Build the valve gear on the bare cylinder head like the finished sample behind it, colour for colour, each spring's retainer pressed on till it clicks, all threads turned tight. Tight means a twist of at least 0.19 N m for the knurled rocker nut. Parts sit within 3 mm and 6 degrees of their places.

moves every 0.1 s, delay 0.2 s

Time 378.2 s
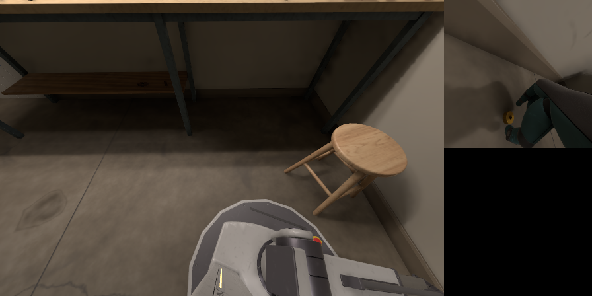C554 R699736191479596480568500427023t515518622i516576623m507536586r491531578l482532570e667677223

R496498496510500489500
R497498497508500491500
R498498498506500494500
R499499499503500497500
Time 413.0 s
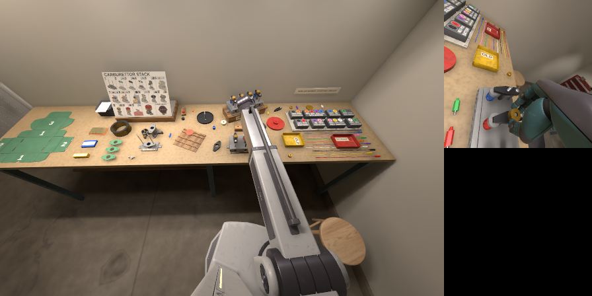C555 R555674398500600500583500444019t514529622i524563623m506564623r492529564l482531556e532624386

R501500500500460501500m500501500r501500500
R501500500501451501500t500496500i500502500m500504500
R501500500501448500500i500502499
R501500500501449500500t500498500i500502499
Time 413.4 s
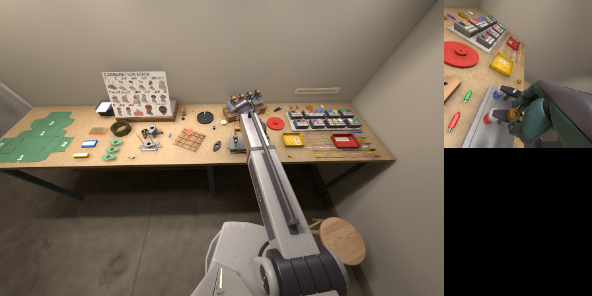C555 R555674398500600499598500481022t513528622i523565623m506565623r492529564l483531556e530624378

R501500500501449501500r499500503l500499504
R501500500501449501500t501501500i500502500r499501506l500500505
R501499500502449501500m500501500l500500509
R502499500502449501500i501501501r499502506l500500505
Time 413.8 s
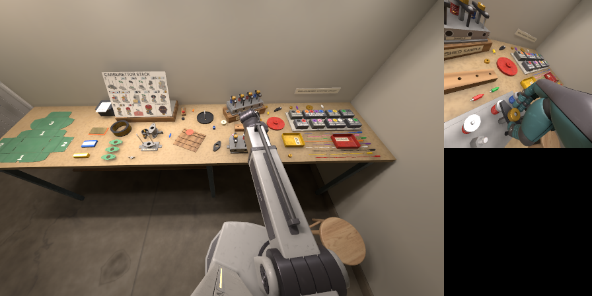C555 R555674398500600499583501555027t513525622i523567622m506568623r492529566l483531558e535623358

R502500500501449501500r500502505l500501508
R502500500501449501500t501500500r500501503
R502499500502449501500r500501503l500501505
R502499501502449502500r500500502
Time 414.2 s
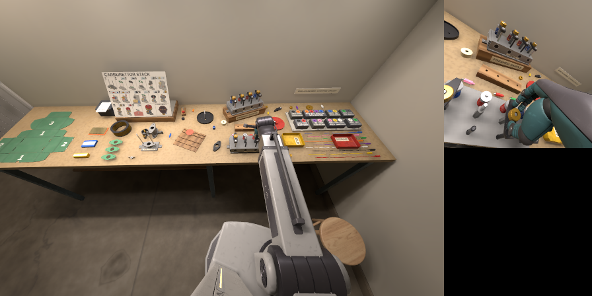C555 R554674398500600498521502598028t514526622i524569623m506569623r492531574l482531566e549623346

R502499501501449502500r500500502l500501502
R502499501501449501500l500501502
R502499501501450501500
R502499501500449502500
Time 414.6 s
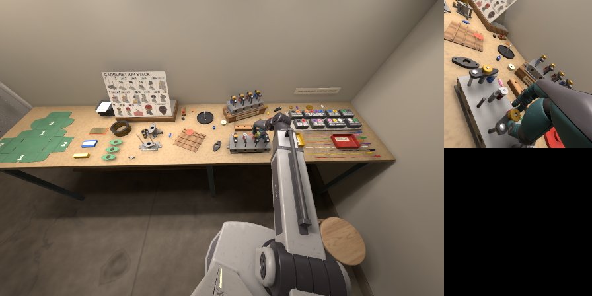C555 R555674398501600500455501589028t515526622i524569623m506569623r492531577l482532569e566623351

R501500501500448502500
R501500501500449501500
R502500501499448501500
R502500501499449501500
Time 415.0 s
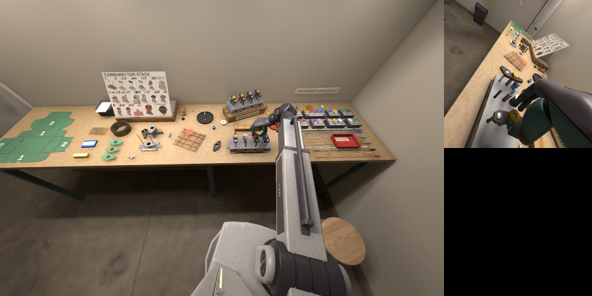C555 R555674398500600501403500524028t515526622i524569623m506569623r492531578l482532570e576623368

R501500501499452501500
R501499501499470500500
R501499501499490500500
hold
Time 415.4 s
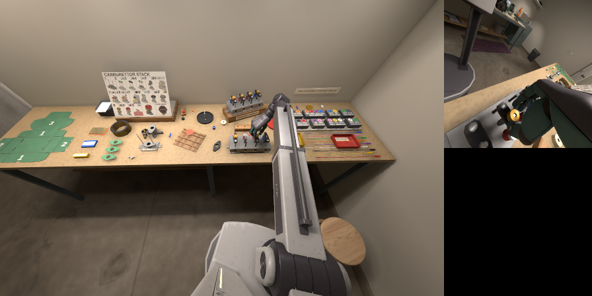C555 R555674398500600500411500454028t515526622i524569623m506569623r492531578l482532570e574624388

hold
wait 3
R502501500t500503501i500495500m500496500
R502502500t500504500i500493499m500494499
R502502500500501500500t500505500i500493499m500494500
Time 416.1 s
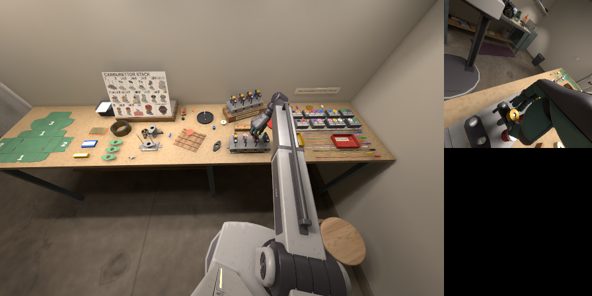C555 R555674398500600500413500451028t515526622i524569623m506569623r492531578l482532570e573624391

Rt500505500i500495499m500495500
R501501500500501500500t500501500i499501500m501500500
Rt501507497i499498499m500497498r500500498l500500499
R501501500500501500500t502515495i498494499m500493497r500499496l501499497
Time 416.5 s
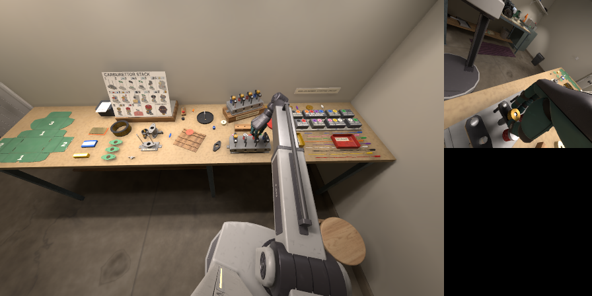C555 R555675398500600500412500452019t515529622i524563623m506564623r492531578l482532570e573624391

R501500500500505500500t502517494i499492498m499492497l502499496
R501500500500522500500t501513496i499494499m500494498r500499496l502500496
R501500500500540500500t502513495i499493498m500494497r500499496l502500496
R501500500500548500500r500499496l501499496
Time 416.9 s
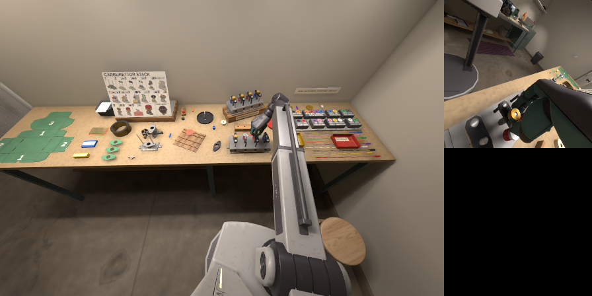C555 R555675398500600499411500455017t515531622i524563623m506563623r492531575l482531567e574624390

R501500500500550500500t502515495m499492497r500499496l501499496
R501500500501551500500t502518494i499492498r500499496l500499496
R501500500501551500500t502518493m499492497r500499496
R501500500500551499500r500499496l500500498
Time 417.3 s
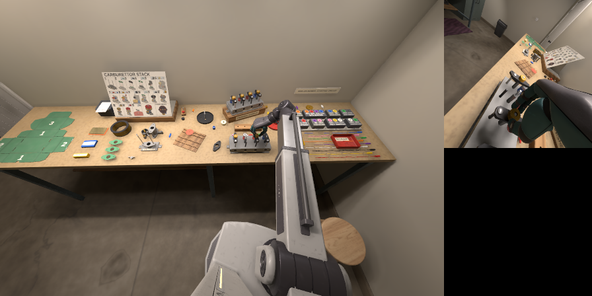C555 R555675398500600499402500521017t515531621i524563623m506563622r492530571l484531562e577624372

R501500500500551499500r500499496l501501498
R501500500500551499500
R501501500500551499500
R501501500500551499500i498491498r500500497l500500499
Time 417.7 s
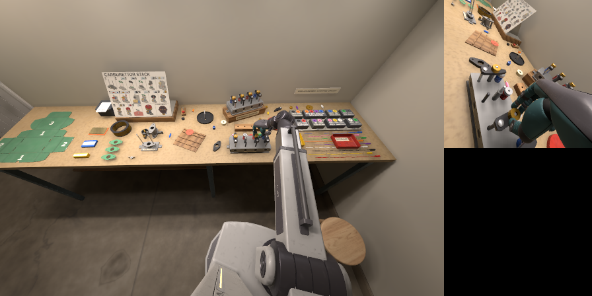C555 R555675398500600499445501583016t515531621i524563623m506563622r492528567l483530558e569624353

R501501500500550498500
R501501501500551498500
R501501501500551498500
R502501501499551498500
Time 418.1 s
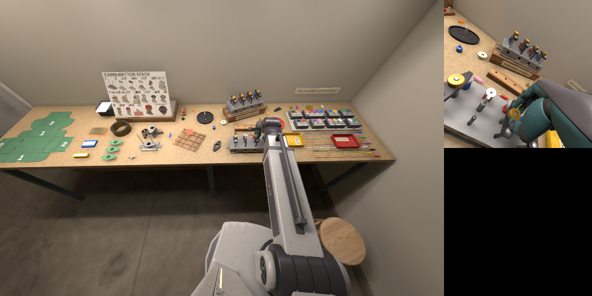C555 R555675398499600499518501598016t515532621i524563623m506563622r492528565l483531556e553624346

R502501500499551499500
R502501500499552499500
R502501501498551498500
R502500501498551499500
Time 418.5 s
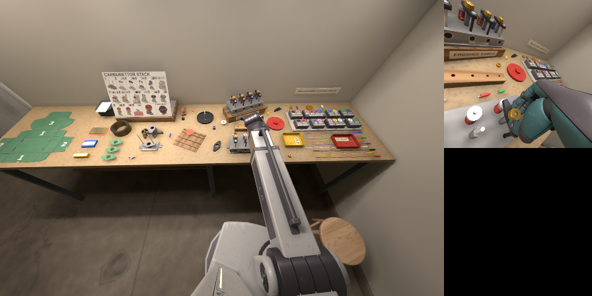C555 R555675398499600500576501565016t515531621i524563623m505563622r492528564l483531556e537624354

R501500500498551499500
R501500500498551499500
R502500500498547499500
R502500500498529500500
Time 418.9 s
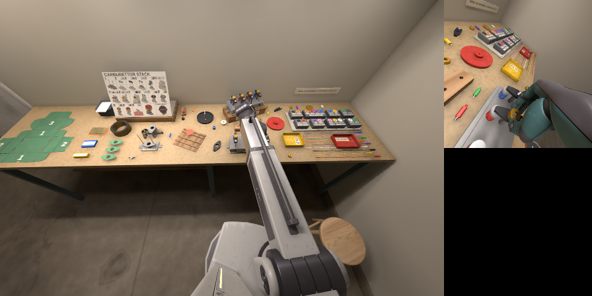C555 R555675398500600501599500484016t515531621i524562623m505562622r492528564l483531556e531624374

R501500500499511500500
hold
hold
R501499500t502514496i499494498m500494498r500501499
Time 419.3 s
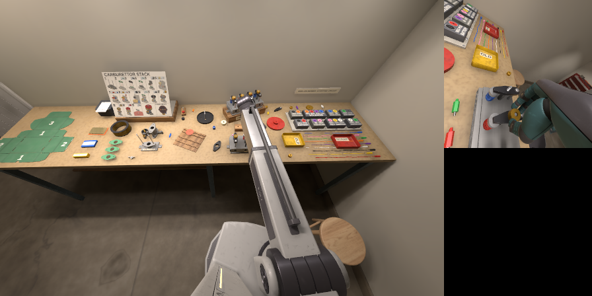C555 R555674398501600501582500442016t514531621i524562623m505562622r492528564l483531556e532624386

R502499500499499501500t501505499i500498500m500498500r500500499
R502498500t500499500i500501500m500501500r500499500
R501498500500497500500r500499500
R501499500501479500500i500501500
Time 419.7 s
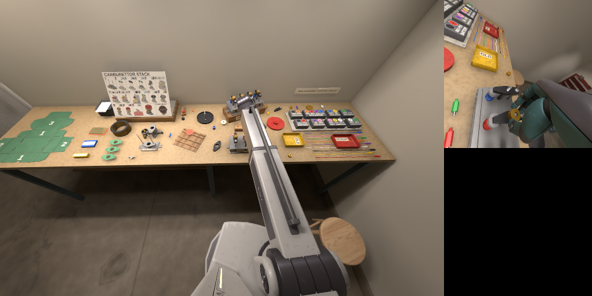C555 R555674398500600500582500443017t514530622i524562623m505563622r492528564l483531556e532624387

R501499500501460501500t500500499i500501500m500501500
R501499499500451500500t500498500i500503500m500503500r500501500
R501500499500449500500t500498500i500503500
R501500500501448500500
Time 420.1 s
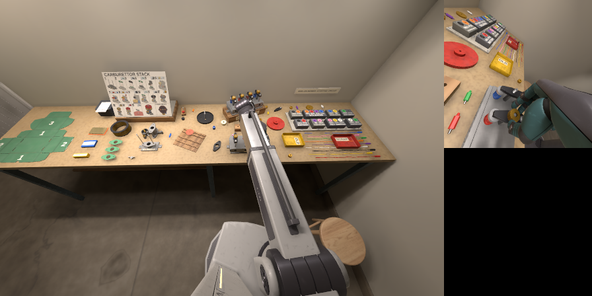C555 R555674398500600500598500479022t515528621i524564623m505564623r493527565l483531556e531623378

R501500500501448501500i500502500m500501500r499500503l499500504
R501500500501449501500m500502500r499501506l499500505
R501499500502449501500i500502500m501502500l499501509
R501499500502449501500r499503506l500500505
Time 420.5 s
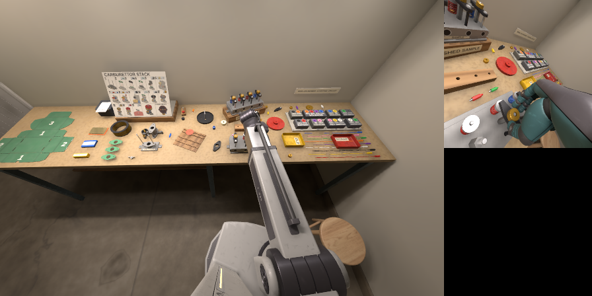C555 R555675398500600499584501554026t515526622i524567623m505567622r492528567l483531558e535623358

R501499500501449501500r500502505l500501505
R501500501501449501500r500502504
R502499501502448501500r500501503
R502499501502448502500r500500503l500501505
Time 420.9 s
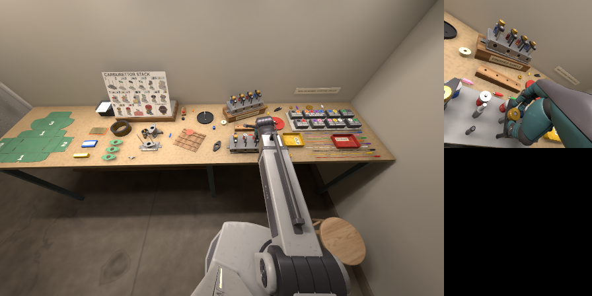C555 R555674398501600498522501597028t515526622i524569623m506569623r492531574l482531565e549623346

R502499501501448502500
R501499501501449502500
R501499501501449502500
R502499501500449501500
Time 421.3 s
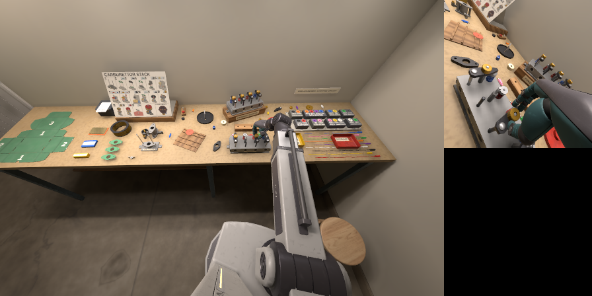C555 R555674398501600500447501585028t515526622i524569623m506569623r492531578l482532570e566623350

R502499501500448501500
R501500501500448501500
R501500501499449501500
R501500501499449501500
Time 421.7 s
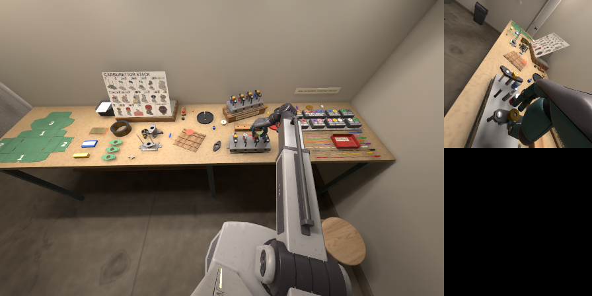C555 R555674398501600501403500523028t515526622i524569623m506569623r492531578l482532570e577623368

R501499501499453501500
R501499501499470500500
R501499501499489500500
hold
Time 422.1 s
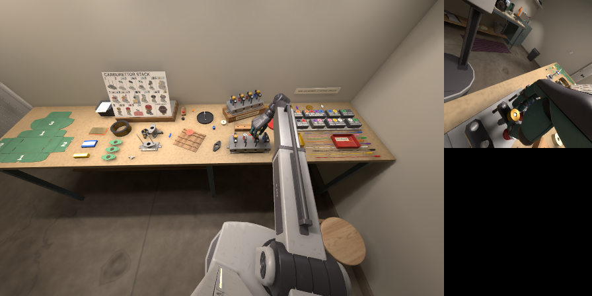C555 R555674398500600501411500455028t515526622i524569623m506569623r492531578l482532570e575624388

R501500500
Rt500501501i499497500m500499501
R501501500500501500500t500504500i499494499m500496500
R500502500t500505500i500493499m500495500
R500502500t500505500m500494500
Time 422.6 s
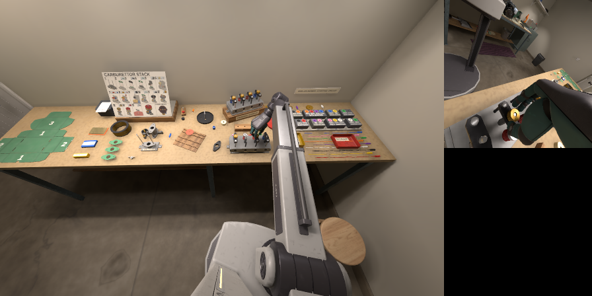C555 R555674398500600500413500451026t515526622i524567623m506568623r492531578l482532570e573624391

R501502500500501500500t500499500i500502500m500495500
Rt500501500m500499500
Rt501509497i499498499m500497498r500500498l500500499
R501500500500501500500t502515495i499494499m499494497r500499496l501499496
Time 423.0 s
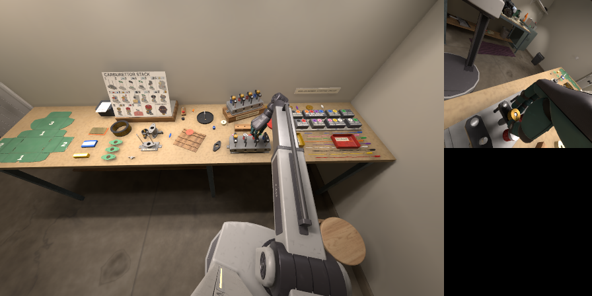C555 R555675398500600500412500452020t515528622i524564623m506563623r492531578l482532570e573624390

R501500500500505500500t501509497i500496500m500496498l502499496
R501500500500522500500t501510497m500495498r500499496l502499496
R501500500500540500500t501512496i499496499m500494498r500499496l501499496
R501499499500549500500t502514495i499494498m499493497r500499496l501499496
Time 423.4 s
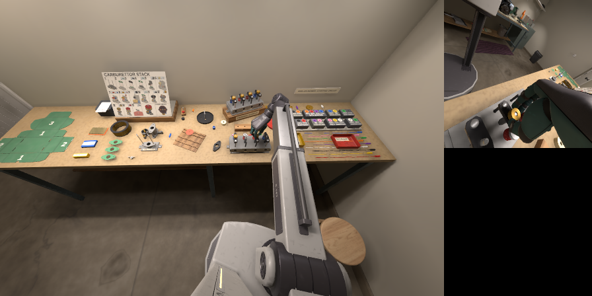C555 R554675398500600500409500459018t515530622i524564623m506563623r492530575l483531566e573624390

R500500499500550500500t502516495m499492497r500499496l501499496
R500500500500551500500t503518494i499493499m500491497r500499496l501500496
R501499500500551500500t503519493i499493498r500499496
R501500500501552500500r500499496l500500498
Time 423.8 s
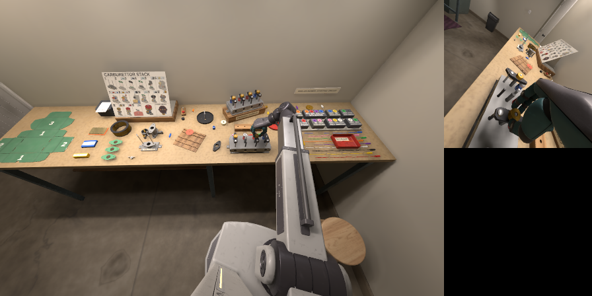C555 R555675398500600499405501530017t514531622i524563622m506563622r492529571l484530561e577625372

R500500500501550499500m499491496r500499496l500500498
R500500500500551499500
R500501500500551499500
R500501500500550499500r500501497l500501500
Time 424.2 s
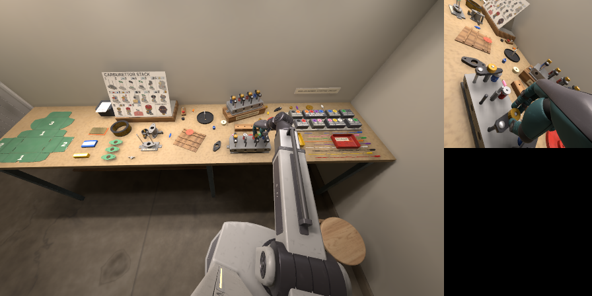C555 R555675398500600499454501589017t514531622i524563622m506563623r492528567l484530558e569624353

R501500500500550499500
R501501500500550499500
R501501500500551498500
R501500500500552498500
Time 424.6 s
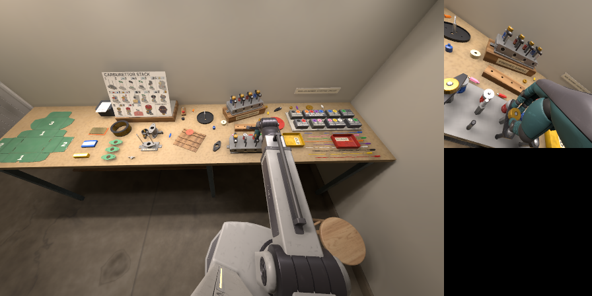C555 R555675398499600499528501596016t515532621i524563622m506563622r492528565l483531557e553624346

R501500501499551498500
R501501501499551499500
R501500500499551499500
R502500500498551499500
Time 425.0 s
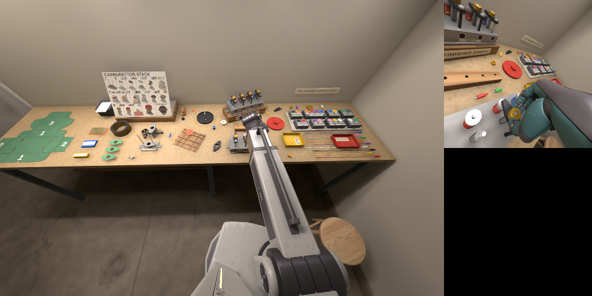C555 R555675398499600501587500549016t515532621i524563622m506563622r492529564l483531557e537624354

R502500501498551499500t502517494i498491498r499500498
R502500501499550499500
R502500500499548500500
R501499500498529500500
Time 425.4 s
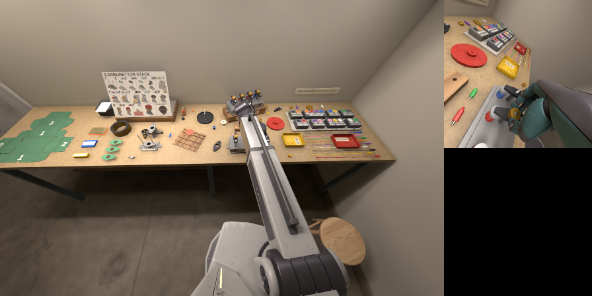C555 R555675398500600501597500474016t515531621i524563622m506563622r492529564l483531556e530624374

R501500500498510500500
hold
hold
R502499500t501509497i499496499m500496498r500500499
